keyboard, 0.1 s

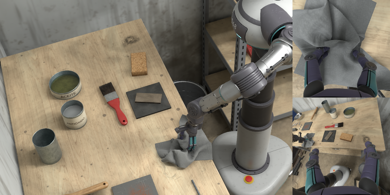R 20 1122 1528, -63 60 -49, -48 19 86, 83, tips 0 -50 96, 8 49 97, -8 49 97. L 8 1422 1000, -31 94 -14, -41 0 91, 45, tips 0 28 97, 8 -27 97, -8 -31 97. Camera 1436, -7 76 65, 100 9 0

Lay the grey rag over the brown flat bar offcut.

L> x31 thumb 0 3 1 index 0 -1 0 middle 0 -1 0
